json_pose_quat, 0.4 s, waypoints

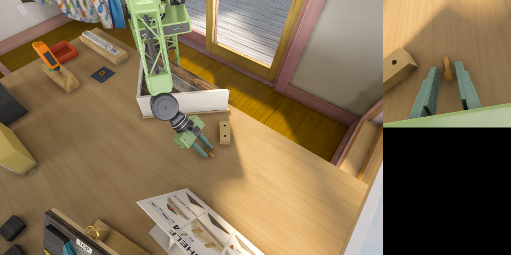R 1058 84 13, 48 50 -72, 73 -69 0, 28. Base. Camera 1398 -25 703, -55 9 -83, 23 97 -5
{"arm": {"position": [1.058, 0.084, 0.013], "rotation": [0.147, -0.852, -0.367, -0.343], "gripper": 0.028}, "base": [0.000, 0.000, 0.000]}

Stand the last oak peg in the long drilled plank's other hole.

{"arm": {"position": [1.059, 0.084, 0.008], "rotation": [0.146, -0.852, -0.366, -0.344]}}
